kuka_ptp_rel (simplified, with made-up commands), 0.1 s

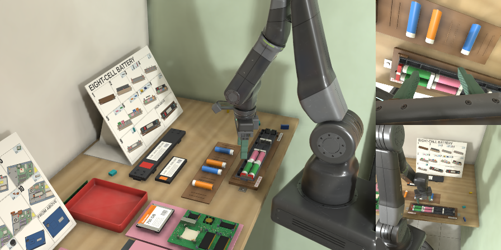R joints -10 29 123 -1 28 -29, 359 -16 71, 0 -1 -100, 64 -77 0, 73. Torso joints 456. Base. Camera -291 1043 842, 56 -67 -49, -77 -64 -1

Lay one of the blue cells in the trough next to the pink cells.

PTP_REL {A1 -2.27, A2 0.29, A3 -0.89, A4 -0.20, A5 0.55, A6 -6.98}
GRIP(78.1)
